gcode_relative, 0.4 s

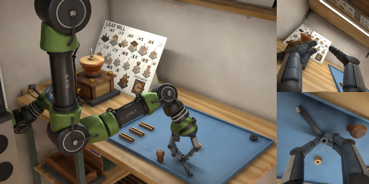R 417 -367 29, 0 0 -100, -42 91 0, 10, tips 0 -14 144, 12 13 146, -12 14 146. L 334 181 178, 92 12 37, -6 -89 45, 30, tips 0 24 145, 12 -23 146, -12 -23 146. Base. Camera -564 -1135 880, 64 64 -44, 70 -72 -3

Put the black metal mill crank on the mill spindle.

T1 G91 G1 X0.3 Y-0.2 Z10.0 A0.0 B0.0 C0.0 S0.0
